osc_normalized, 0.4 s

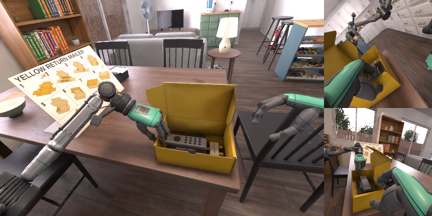R 538 -125 900, -28 60 -75, 53 74 40, 38, tips 15 20 125, 21 74 126, 4 73 125, -13 74 122, -27 76 109. L 503 167 813, 1 -25 -97, 0 97 -25, 3, tips 15 -39 123, 20 -57 125, 5 -57 125, -10 -43 56, -22 -41 51. Base. Head 18 22. Camera 206 29 1188, 75 29 -60, 30 -95 -8

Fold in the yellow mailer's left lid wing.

[-0.084, -0.009, -0.041, -0.182, -0.347, 0.192, 0.20, 0.000, 0.000, 0.000, 0.000, 0.000, 0.000, 0.000, 0.000, 0.000, 0.000, 0.000, 0.000, 0.000, 0.000, 0.000, 0.000, 0.000, 0.000, 0.000, 0.000, 0.000, 1.00, 0.000, 0.000, 0.000, 0.000, 0.000, 0.000, 0.000, 0.000, 0.000, 0.000, 0.000, 0.000, 0.000, 0.000, 0.000, 0.000, 0.000, 0.000, 0.000, 0.000]
